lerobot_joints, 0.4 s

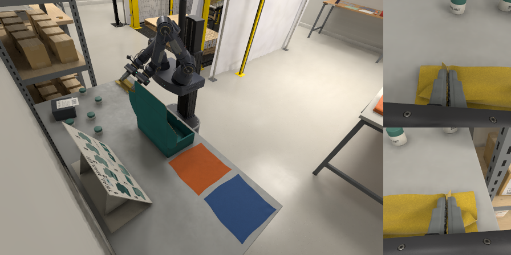R joints -82 71 -62 137 0 -35 52, 456 -80 40, 85 0 -53, 1 -100 0, 2. L joints -36 43 -7 136 -139 56 160, 454 70 40, 85 0 -53, 0 -100 0, 2. Torso joints 427. Base. Camera 1037 1215 885, -53 -49 -69, -74 67 10
{"right_j1.pos": -81.7, "right_j2.pos": 71.4, "right_j3.pos": -62.2, "right_j4.pos": 137.1, "right_j5.pos": 0.1, "right_j6.pos": -35.0, "right_j7.pos": 51.8, "right_grip.pos": 2, "left_j1.pos": -35.7, "left_j2.pos": 42.6, "left_j3.pos": -6.5, "left_j4.pos": 136.4, "left_j5.pos": -138.8, "left_j6.pos": 56.2, "left_j7.pos": 159.9, "left_grip.pos": 2, "t1.pos": 426.9, "forward.pos": 0.0, "left.pos": 0.0, "turn_left.pos": 0.0}

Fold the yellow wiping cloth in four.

{"right_j1.pos": -81.2, "right_j2.pos": 69.1, "right_j3.pos": -63.7, "right_j4.pos": 135.6, "right_j5.pos": -1.8, "right_j6.pos": -32.5, "right_j7.pos": 50.9, "right_grip.pos": 5, "left_j1.pos": -35.7, "left_j2.pos": 40.4, "left_j3.pos": -7.0, "left_j4.pos": 135.0, "left_j5.pos": -137.5, "left_j6.pos": 53.4, "left_j7.pos": 157.0, "left_grip.pos": 4, "t1.pos": 427.0, "forward.pos": -0.1, "left.pos": 0.1, "turn_left.pos": 0.0}
